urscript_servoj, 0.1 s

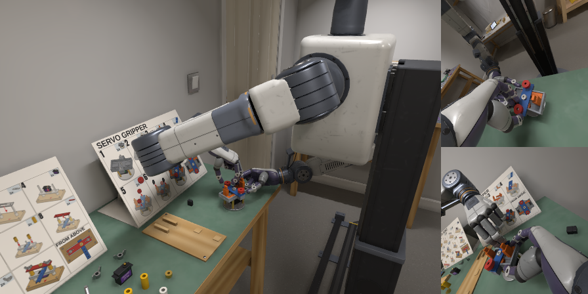R joints -32 27 -28 112 14 6 72, 326 -45 55, 29 92 -26, 95 -30 2, 45, tips 16 18 125, 25 76 125, 7 81 125, -10 42 58, -21 41 53. L joints 64 19 -89 91 102 -78 -85, 374 -13 86, 0 1 -100, 88 48 0, 26, tips 15 -27 124, 24 -67 125, 7 -67 125, -10 -40 62, -21 -40 56. Torso joints 827. Base. Camera -71 757 596, 48 -78 -39, -86 -52 -1
servoj([-0.5506, 0.4654, -0.4806, 1.9602, 0.2423, 0.1112, 1.2625]) # right
rq_move(134) # right
set_thumb([0.016, 0.018, 0.125]) # right
set_index([0.025, 0.076, 0.125]) # right
set_middle([0.007, 0.081, 0.125]) # right
set_ring([-0.010, 0.042, 0.058]) # right
set_little([-0.021, 0.041, 0.053]) # right
servoj([1.1101, 0.3368, -1.5583, 1.5847, 1.7770, -1.3528, -1.4806]) # left
rq_move(187) # left
set_thumb([0.015, -0.027, 0.124]) # left
set_index([0.024, -0.067, 0.125]) # left
set_middle([0.007, -0.067, 0.125]) # left
set_ring([-0.010, -0.040, 0.062]) # left
set_little([-0.021, -0.040, 0.056]) # left
set_torso([0.827])
set_base([0.000, 0.000, 0.0000])

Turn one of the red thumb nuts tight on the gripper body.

servoj([-0.5488, 0.4640, -0.4815, 1.9561, 0.2442, 0.1058, 1.2644]) # right
rq_move(174) # right
set_thumb([0.016, 0.024, 0.124]) # right
set_index([0.023, 0.075, 0.125]) # right
set_middle([0.007, 0.075, 0.124]) # right
set_ring([-0.010, 0.042, 0.057]) # right
servoj([1.0546, 0.4824, -1.5301, 1.7577, 1.6281, -1.0766, -1.0332]) # left
rq_move(184) # left
set_middle([0.006, -0.067, 0.125]) # left
set_ring([-0.010, -0.040, 0.064]) # left
set_little([-0.021, -0.039, 0.059]) # left
set_base([0.000, 0.000, -0.0001])
